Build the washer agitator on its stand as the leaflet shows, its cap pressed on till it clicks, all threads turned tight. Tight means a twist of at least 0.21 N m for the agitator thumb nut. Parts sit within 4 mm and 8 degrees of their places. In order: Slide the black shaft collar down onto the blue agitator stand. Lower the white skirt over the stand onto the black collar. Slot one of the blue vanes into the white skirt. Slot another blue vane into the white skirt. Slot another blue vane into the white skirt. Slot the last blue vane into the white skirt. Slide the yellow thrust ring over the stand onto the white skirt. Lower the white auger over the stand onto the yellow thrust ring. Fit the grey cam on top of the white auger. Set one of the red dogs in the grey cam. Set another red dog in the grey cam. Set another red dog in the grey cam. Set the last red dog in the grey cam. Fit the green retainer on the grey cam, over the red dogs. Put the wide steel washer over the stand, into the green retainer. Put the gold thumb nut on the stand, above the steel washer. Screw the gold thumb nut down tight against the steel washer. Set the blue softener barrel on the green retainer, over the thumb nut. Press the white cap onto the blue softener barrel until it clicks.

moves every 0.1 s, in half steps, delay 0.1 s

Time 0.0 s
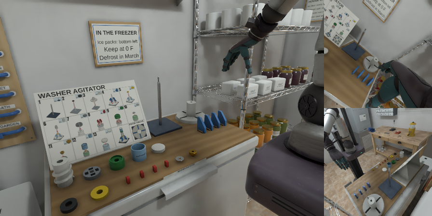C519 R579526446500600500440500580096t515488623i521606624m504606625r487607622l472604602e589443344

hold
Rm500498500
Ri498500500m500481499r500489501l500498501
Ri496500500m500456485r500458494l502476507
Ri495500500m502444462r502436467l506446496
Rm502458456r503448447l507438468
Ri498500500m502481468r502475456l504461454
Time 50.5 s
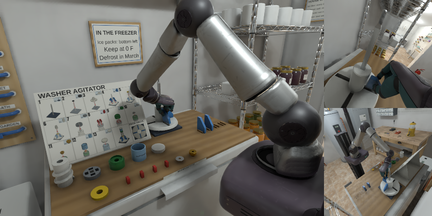C519 R502578463506594535584476550001t515534624i517555626m506545563r490543556l478542551e523482378

R504498500
hold
hold
R502500502
R502504504502500498500
R500508504
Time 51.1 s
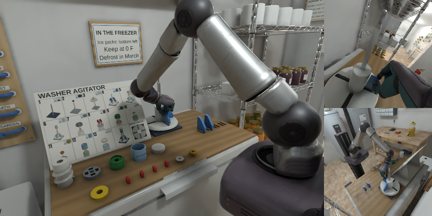C519 R502578464506594535584476550001t516534624i517555626m506545563r490543556l478542551e523482378

R498510500e493510509
R494510497
R494508495
R496508496498502502500
R502506498497502506500
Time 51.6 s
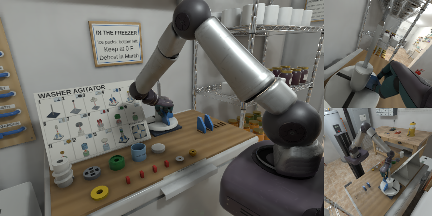C519 R501580464507593535583475549001t516534624i517555626m506545563r490543556l478542551e522483379

R506506501495500509500
R511506505490500515500
R515504508488500519500
R517506510486500521500
R517508508486500521500
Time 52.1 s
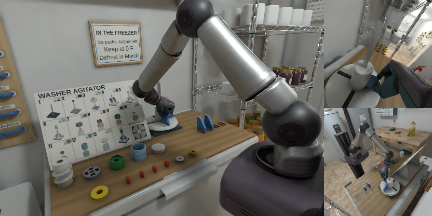C519 R502582464500595530585484550001t516534624i517555626m506545563r490543556l478542551e524482381

R515506508488500519500
R511504505
hold
hold
R502500500500500502500
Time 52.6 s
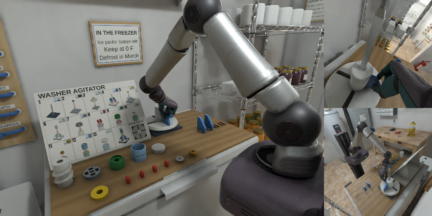C519 R503583465491597524586496551001t516534624i517555626m506545563r490543556l478542551e529480383

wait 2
Rt502511497i502488496
Rt500503499i500497499
Rt500498500i500501500
R502496498t500496500i499503500
R505474494t500494500i499509500m500500501r500500501l500500501
R509448491t500492500i499512499m500499505r500498504l501498503
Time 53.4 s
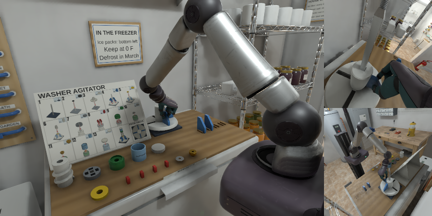C519 R503583465490596524586496551005t516531624i517558626m506545563r490543556l478542551e529479383

R515428488t500496500i499508499m500499504r500499503l500499503
R527424489498500500500t499500500i499503499m500499507r500498506l501498505
R553440494492500495500m500500504r500500504
R582460503485500492500m500501504r500500504l500500503
R614478509479498490500m500500502r500500502l500500502
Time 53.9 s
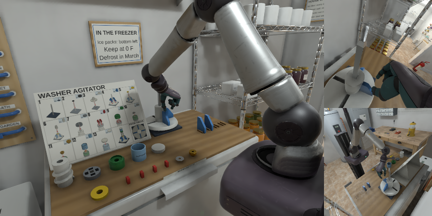C519 R508571463491597523586496551013t515527624i515567625m506544570r490541563l479539557e536473379

R633490513477498489500m500500502r500500502l500500502
R644504512475498489500m500500502l501499502
R646516512475498489500m500500502r500500502e550488524
R642526512475498489500r500499501
R635532513475498489500m500500502r500499501
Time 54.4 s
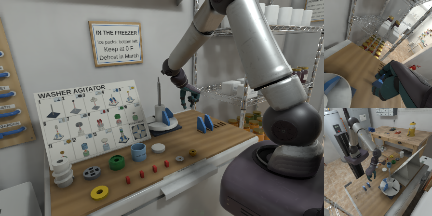C519 R534571465498600507585498552013t515527624i515567625m507544573r490541565l479539559e546469380

R620534509477498489500
R602534509481500490500
R578528507487500492500
R558520504491500495500
R536512502
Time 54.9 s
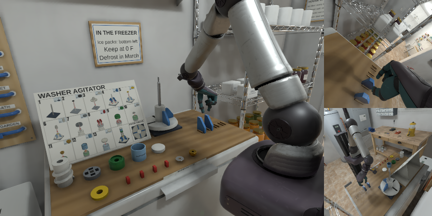C519 R556578467505600493585500553013t515527624i515567625m507544574r490540566l479539559e551470388

hold
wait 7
R500498498
hold
hold
R500524496
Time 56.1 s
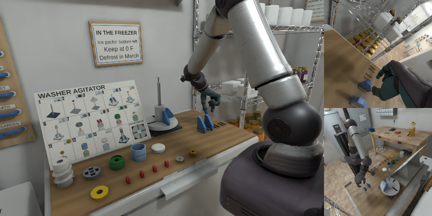C519 R558578467505600492585500553013t515527624i515567625m507544574r490540566l479539559e551471388

R501548494498500500500
R501566494
R500564496
R502546498
R502526498
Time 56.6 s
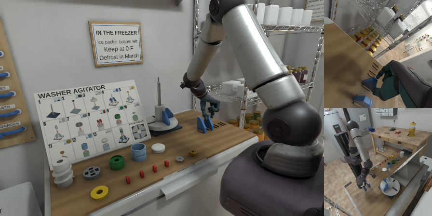C519 R558588467505599491585500553013t515527624i515567625m507544574r490540566l479539559e548474392

hold
hold
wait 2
Rt500505500i500496500
hold
Rt500505500
